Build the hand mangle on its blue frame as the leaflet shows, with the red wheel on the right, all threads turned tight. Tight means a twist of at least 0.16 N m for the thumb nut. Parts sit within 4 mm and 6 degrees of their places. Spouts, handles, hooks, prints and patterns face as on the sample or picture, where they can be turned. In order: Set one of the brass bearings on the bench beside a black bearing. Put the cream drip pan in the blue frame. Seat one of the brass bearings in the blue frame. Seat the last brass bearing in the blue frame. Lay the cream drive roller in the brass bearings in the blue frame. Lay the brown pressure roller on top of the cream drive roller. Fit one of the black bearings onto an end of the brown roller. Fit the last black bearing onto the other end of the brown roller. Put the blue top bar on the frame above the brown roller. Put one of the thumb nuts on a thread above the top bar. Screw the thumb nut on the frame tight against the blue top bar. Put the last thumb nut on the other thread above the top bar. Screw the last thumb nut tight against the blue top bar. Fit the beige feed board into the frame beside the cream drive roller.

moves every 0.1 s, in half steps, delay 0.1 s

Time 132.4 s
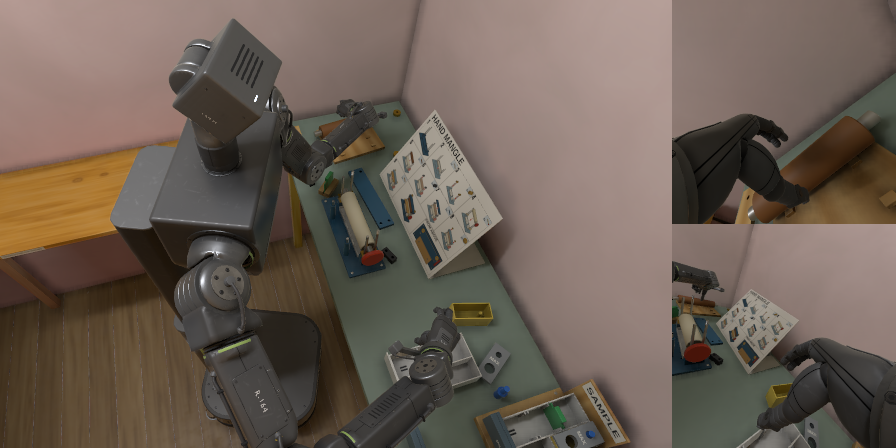C557 R556738336494590542562470572067t513500605i520579606m505579606r492534555l482533550e485693259 L517777543489596527538529412063t512499604i520423606m505422605r492467555l482467550e482735452

L497512503
L495526508
L494538511
L492546514
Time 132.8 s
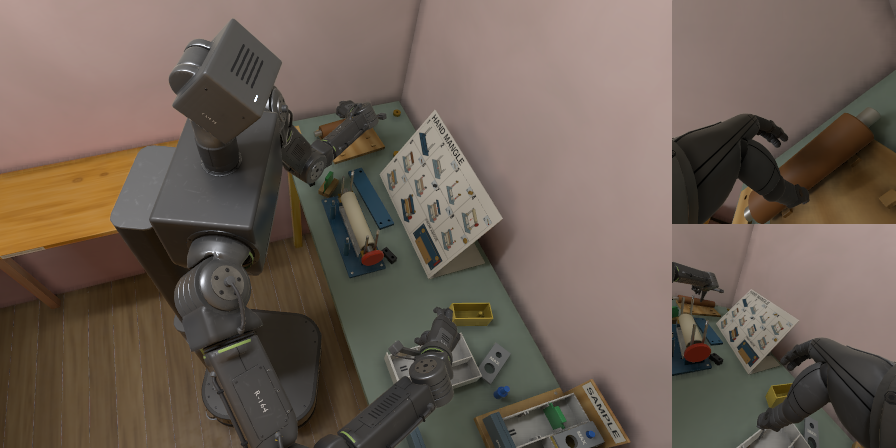C557 R556738336494590542562470572067t513500605i520579606m505579606r492534555l482533550e485693259 L517780544489596527538529412063t512499604i520423606m505422605r492467555l482467550e482735452

L492548514501500502500
L494540511
L495530508
L495518504
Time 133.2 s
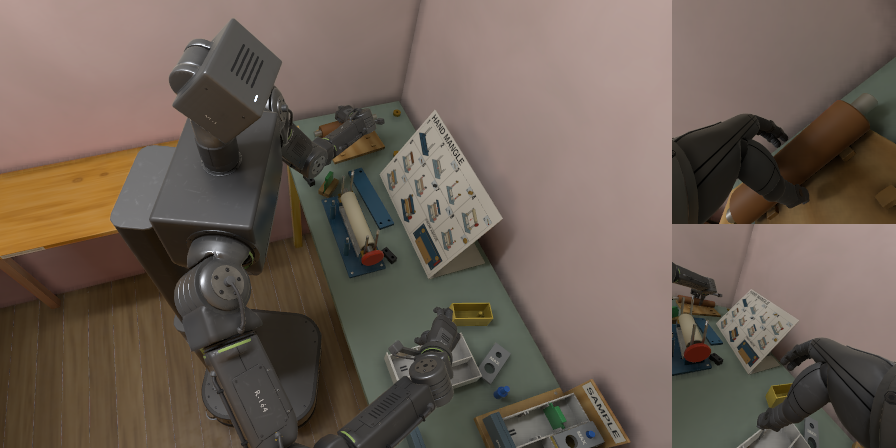C557 R556738336494590542562470572067t513500605i520579606m505579606r492534555l482533550e485693259 L516787546488596527538530412063t512499604i520423606m505422605r492467555l482467550e483733456

hold
hold
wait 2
Lt500495500i499504500m500505500
hold
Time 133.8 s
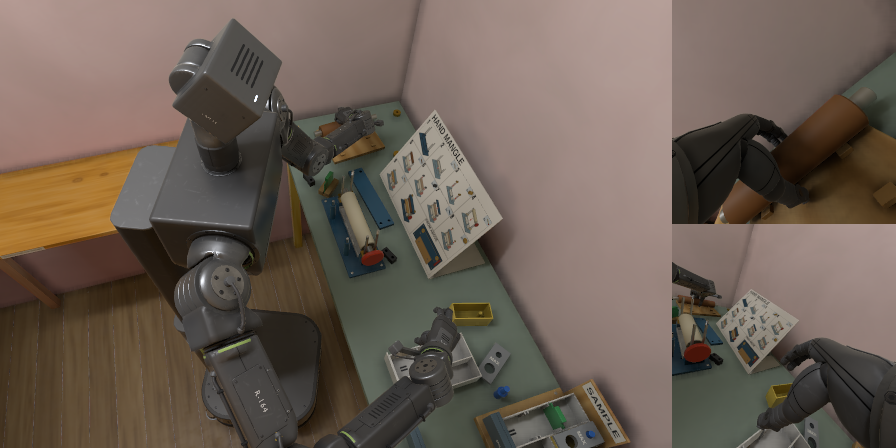C557 R556738336494590542562470572067t513500605i520579606m505579606r492534555l482533550e485693259 L515789547488596527538530412063t512498604i520423606m505422605r492467555l482467550e484732457

Lt500495500i500504500m500505500
Lt500495500i500504500m500505500
Lt500495500i500504500m500505500
Lt500495500i500504500m500505500
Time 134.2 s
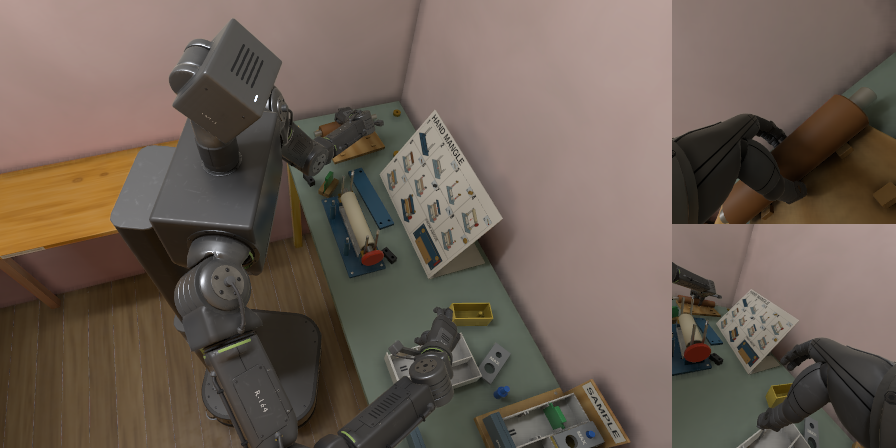C557 R556738336494590542562470572067t513500605i520579606m505579606r492534555l482533550e485693259 L515789547488596527538530412051t513492604i520428606m505429605r492467555l482467550e484732457

Lt500495500i500504500m500505500
Lt500500501i500505500m500505500
Lt500501500i500505500m501500500
Lt500494500i500503500m500503499
Lt502478496i499508499m500509497r500499498l501500498
Lt503466490i499514497m499516495r500500497
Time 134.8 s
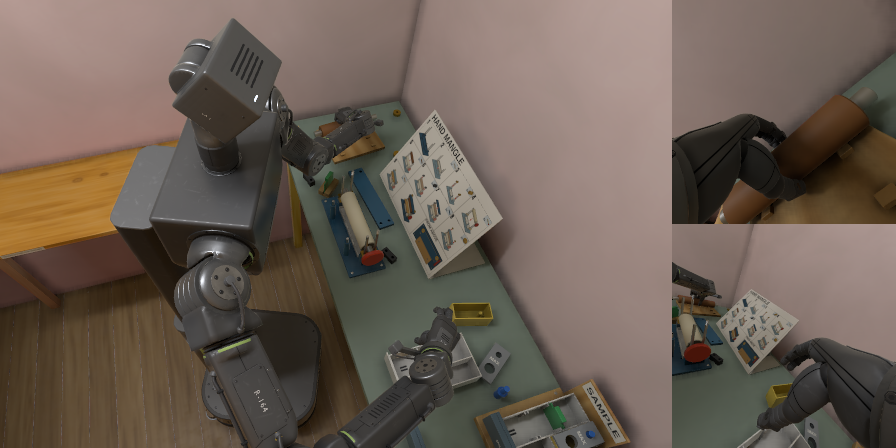C557 R556738336494590542562470572067t513500605i520579606m505579606r492534555l482533550e485693259 L515789547488595527538530412046t512491605i520433606m505432606r492467555l482467550e484732457

Lt503464489i498517497m499518495
Lt503464488i498519496m499520494r500500498l501500498
Lm500520494r500500498
Lr500500498l500500498
Li499519496r500500498l500500498
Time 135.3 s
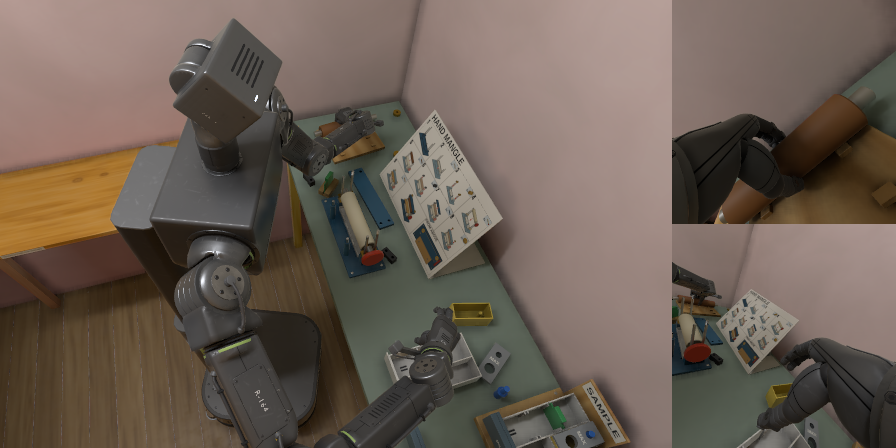C557 R556738336494590542562470572067t513500605i520579606m505579606r492534555l482533550e485693259 L516789547488596527538530412041t512487605i519433605m505433605r492466551l483467547e484732457

hold
Lr500500498l500500498
hold
hold
L499496498r499499499l500499499
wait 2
L497490499
L497482499r500499499l500499499
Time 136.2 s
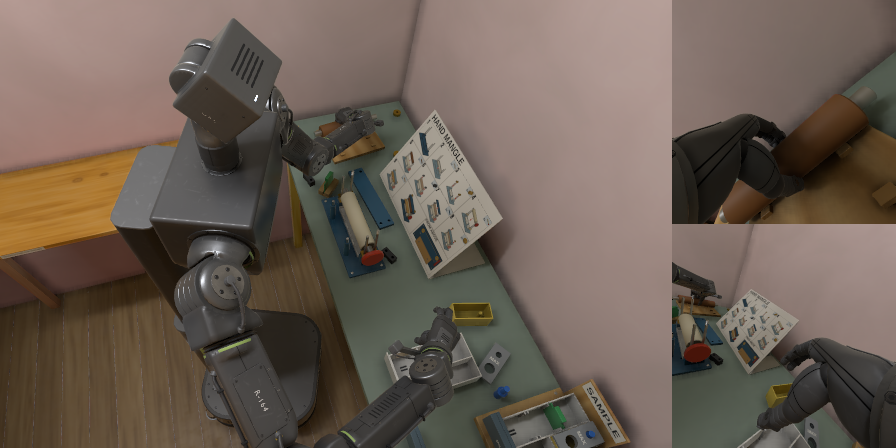C557 R556738336494590542562471572067t513500605i520579606m505579606r492534555l482533550e485693259 L516789547488596527538530412041t512487605i520433605m506433605r491466548l482466543e484732457

L499468496
L499458492500504500500
L502448484502510499500
L503438475502518499500
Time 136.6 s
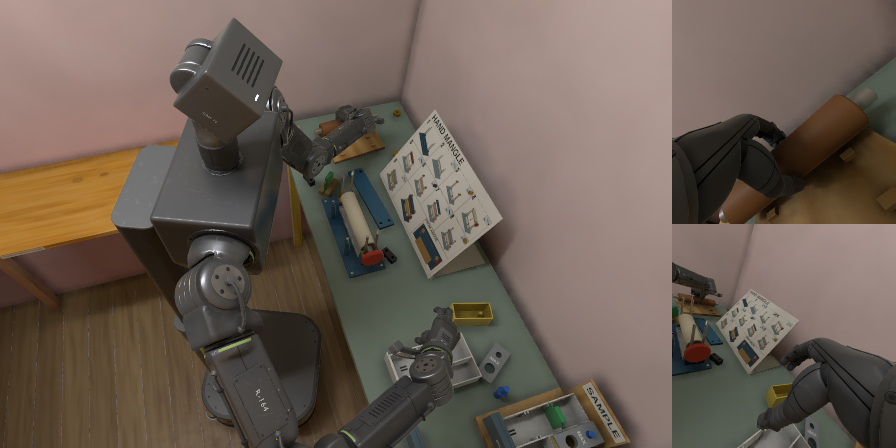C557 R556738336494590542562471572067t513500605i520579606m505579606r492534555l482533550e485693259 L516785546488596527538529412041t512488605i520434605m506434605r491465547l482465543e483733455

L507436463504528499500
L510436453504536500500
L513442444506542500500
L515444439506546500500
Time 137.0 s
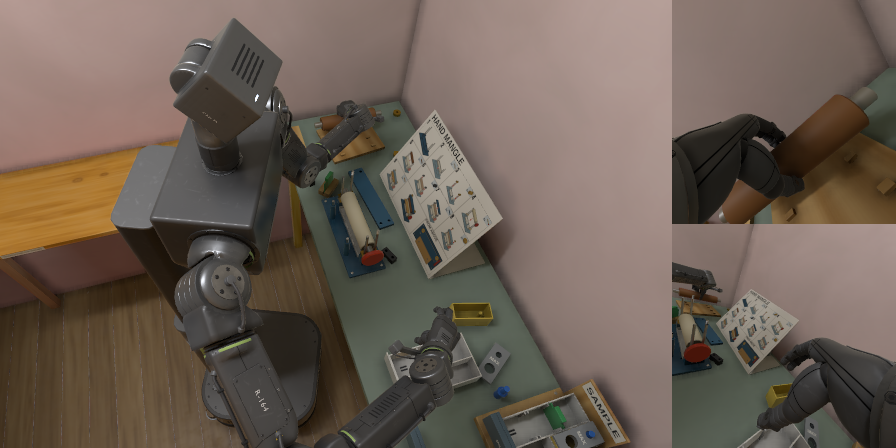C557 R556738336494590542562471572067t513500605i520579606m505579606r492534555l482533550e485693259 L517776542492595529526530408041t512488605i520434605m506434605r492465547l482465543e477737449

L516448434506550500500e422518463
L516448434506550500500e403510488
L516450434506552500500e387500513
L517452432506552500500e382488532
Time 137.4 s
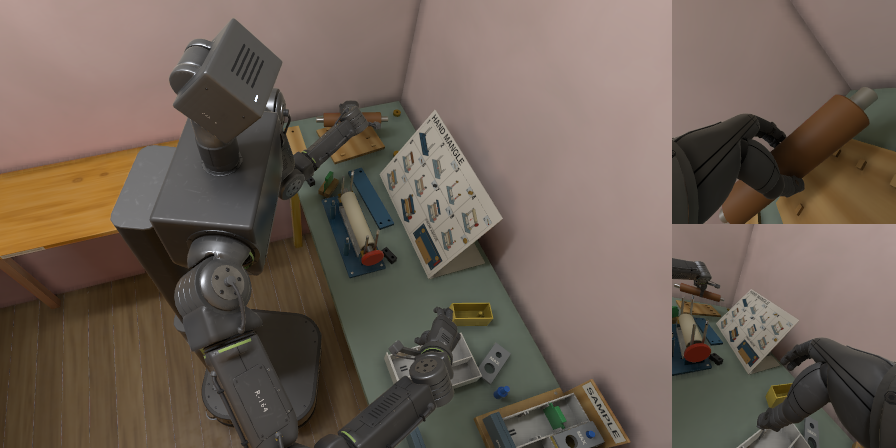C557 R556738336493590542562471572067t513500605i520579606m505579606r492534555l482533550e485693259 L520768532500594534502534406041t512488605i520434605m506434605r492465547l482465543e465740443

L519452426506552500500e383476547
L523450419506552498500e397472544
L529448408506552498500e417474529
L532444400506550498500t504463487r500499500e435478516
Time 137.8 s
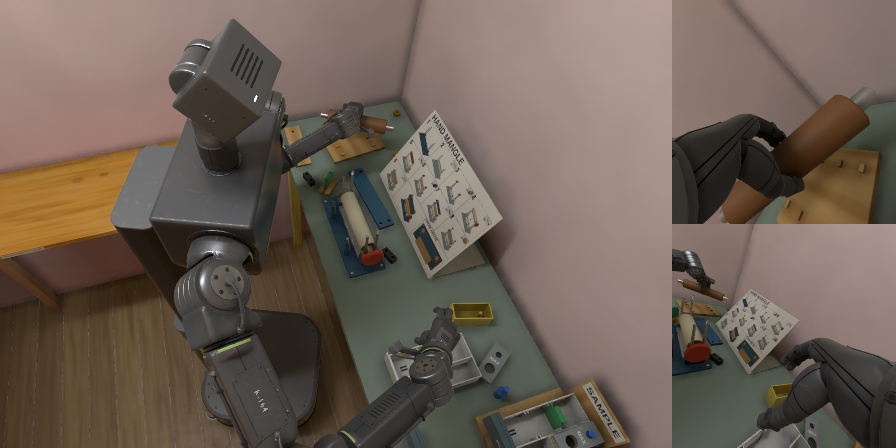C557 R556738336494590542562470572067t513500605i520579606m505579606r492534555l482533550e486693259 L524760521510593537475538411041t512488605i520434605m506434605r492465547l482465543e447738448

L537440394506548498500e452482508
L538440391505546496500e464486505
L537446400505540496500e474490506
L531452413505534496500
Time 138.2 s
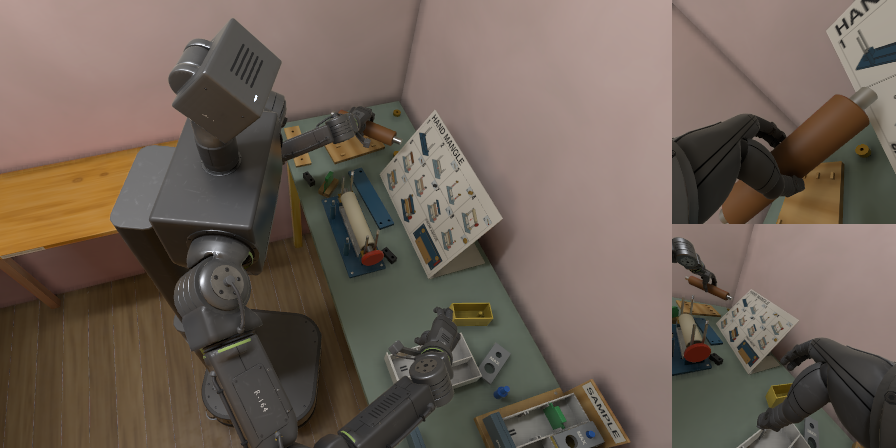C557 R556738336494590542562470572067t513500605i520579606m505579606r492534555l482533550e486693259 L530751505520591536453541422041t513488605i520434605m506434605r492464547l482465543e438735450

L523464436503526497500
L516474453503518497500
L509484473
hold
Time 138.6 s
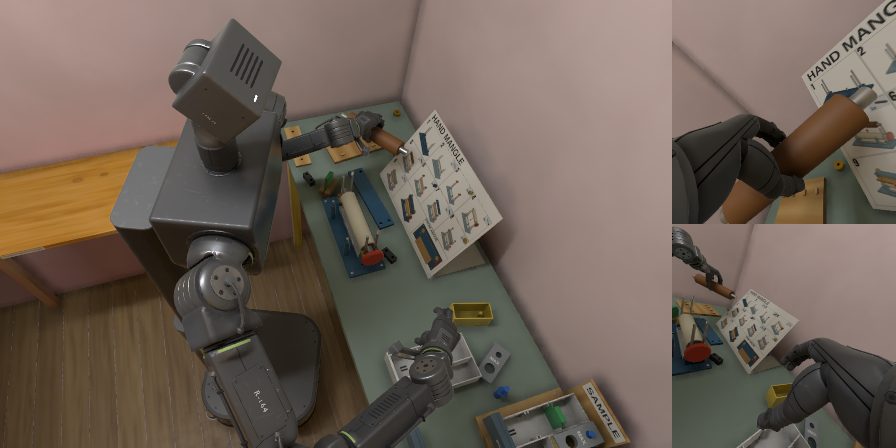C557 R556738336494590542562470572067t513500605i520579606m505579606r492534555l482533550e486693259 L535745493528590534442544431041t513488605i520434605m506434605r492464547l482465543e436734450

hold
Lm499518495
hold
hold
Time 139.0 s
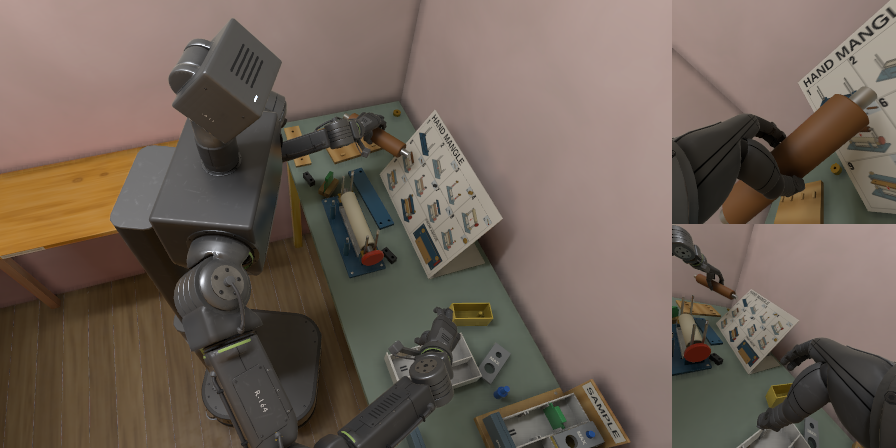C557 R556738336494590542562470572067t513500605i520579606m505579606r492534555l482533550e486693259 L535745491529590534441544433041t513488605i520434605m506434605r492464547l482465543e436734450

hold
hold
hold
L496498500
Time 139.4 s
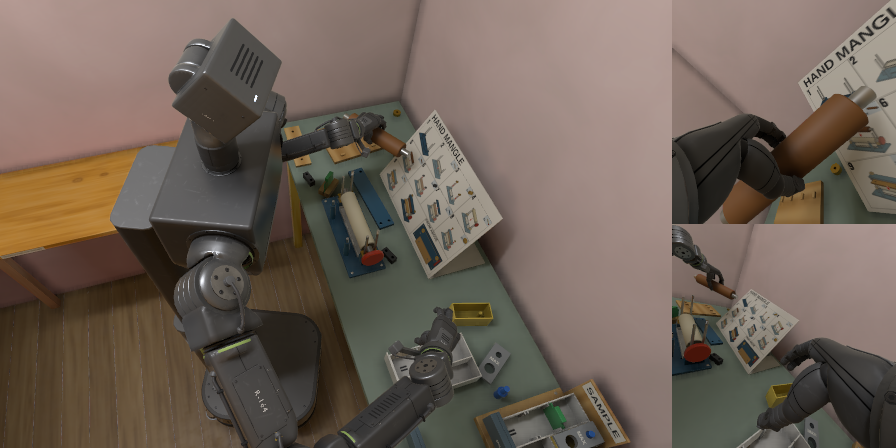C557 R556738336494590542562470572067t513500605i520579606m505579606r492534555l482533550e486693259 L535745491529590534441544433041t513488605i520434605m505434605r492464547l482465543e436734450

hold
hold
hold
B499500501
B494497511
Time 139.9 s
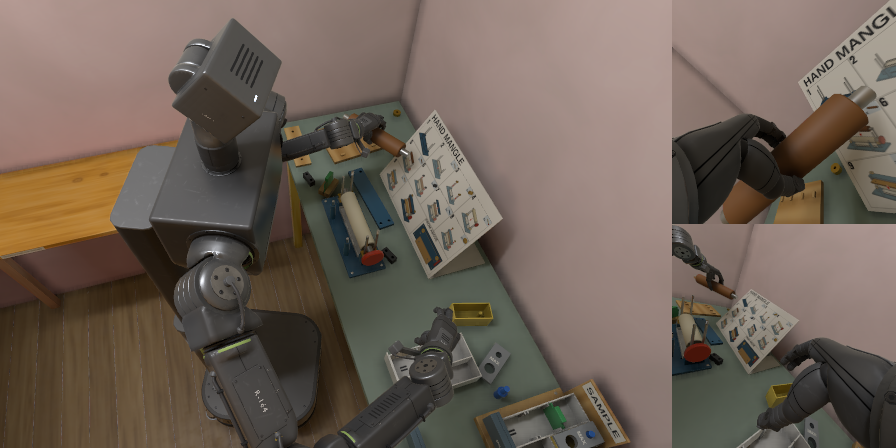C557 R556738336494590542562470572067t513500605i520579606m505579606r492534555l482533550e486693259 L535745491529590534441544433041t513488605i520434605m505434605r492464547l482465543e435734450

B484492528
L493494498 B475487544
L488492496499502498500 B471484551
B473485548
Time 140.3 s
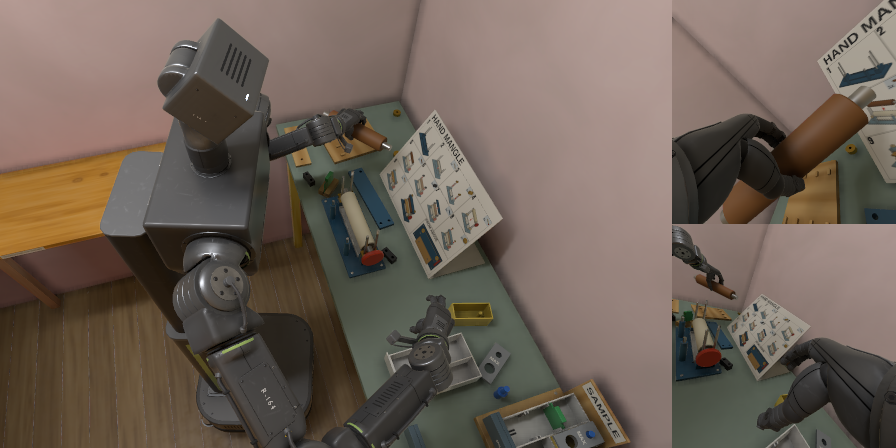C557 R552738345489590542555471578067t513500605i520579606m505579606r492534555l482533550e488692260 L516745497525590536448544427041t513488605i520434605m505434605r492464547l482465543e423734447

B480490535
B490496516
hold
hold
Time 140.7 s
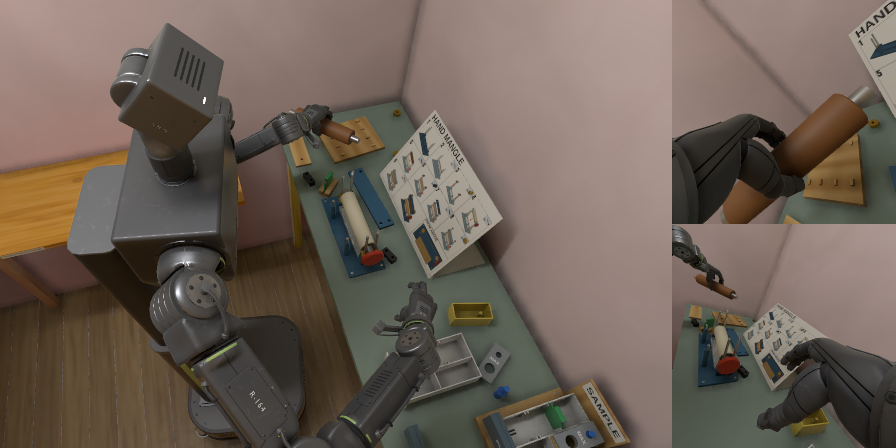C557 R545738350486590541548470582067t513500605i520579606m505579606r492534555l482533550e491693263 L496744499523589538454545423041t513488605i520434605m505434605r492464547l482465543e406734441

hold
hold
L488492496
hold
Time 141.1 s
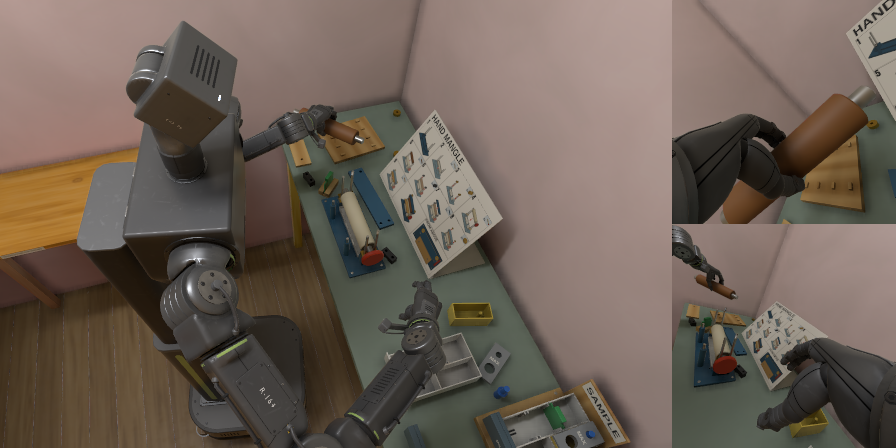C557 R547739351486590540548471582067t513500605i520579606m505579606r492534555l482533550e491693262 L499745500522590538453544423041t513488605i520434605m505434605r492464547l482465543e407734441

hold
hold
hold
hold
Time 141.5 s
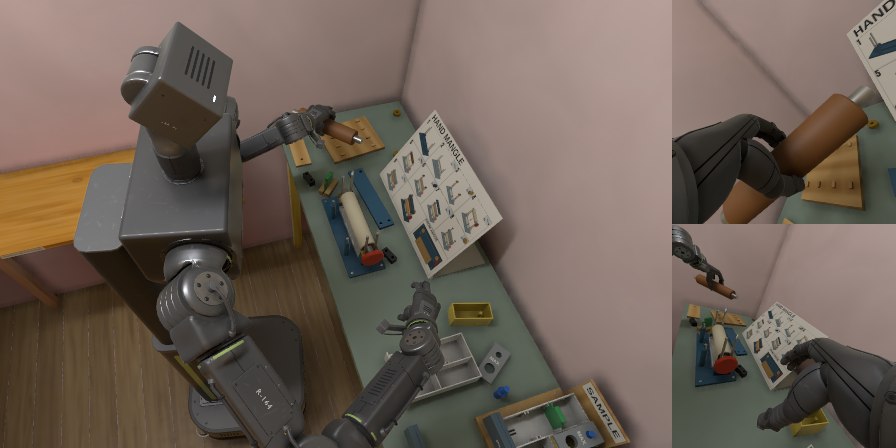C557 R547738351486590541548471582067t513500605i520579606m505579606r492534555l482533550e491693263 L498745500522590538454544423041t513488605i520434605m505434605r492464547l482465543e407734441

hold
L499494487500504500500
L506492476500508500500
L516488458500514500500
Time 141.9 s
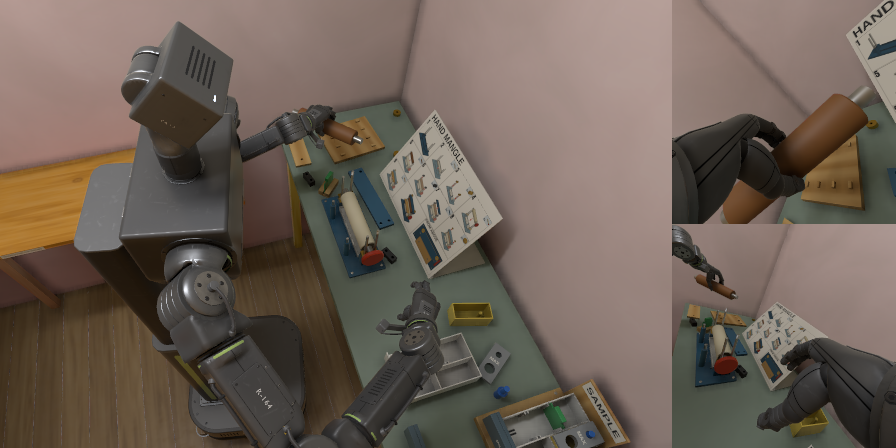C557 R546738351486590541548470582067t513500605i520579606m505579606r492534555l482533550e491693262 L498745499523590538453544424041t513488605i520434605m505434605r492464547l482465543e407734441

L521484438500520500500
L531478413500528500500
L537474394500536500500e494496500
L543474377499542498500e497498503
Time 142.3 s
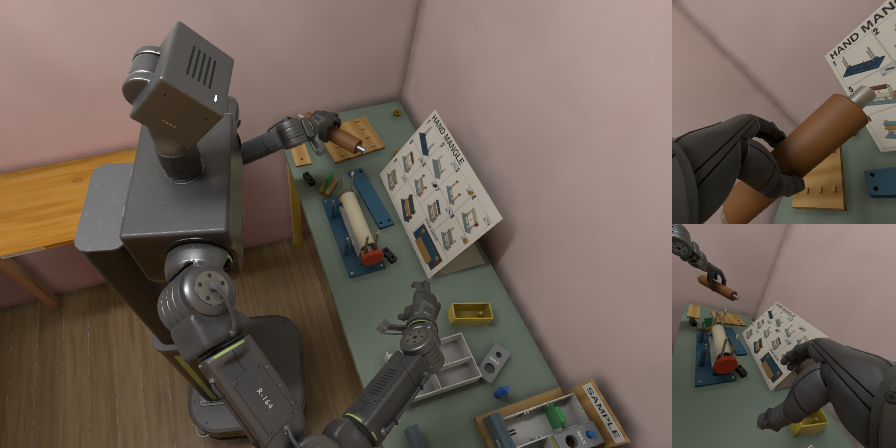C557 R547738351486590541548471582067t513500605i520579606m505579606r492534555l482533550e491693262 L502743489527590535444544430041t513488605i520434605m505434605r492464547l482465543e406734440

L546478369499544498500e501500504
L549486364499546498500t502463488e508504503
L551494363499546498500e516506502
L551504363500548500500
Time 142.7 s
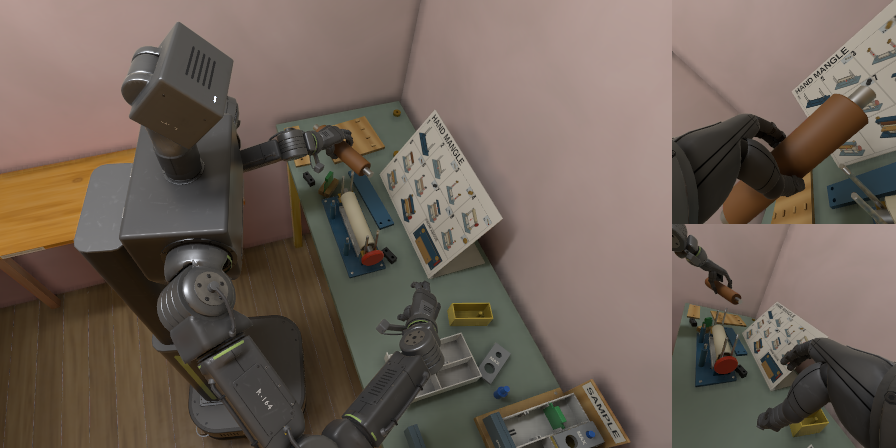C557 R546738351486590541548470582067t513500605i520579606m505579606r492534555l482533550e491693262 L510740468534590528429544445041t513488605i520434605m505434605r492464547l482465543e406734440

L550510367500546500500
L545516378500542500500
L539520393497538499500
L530522416497530499500
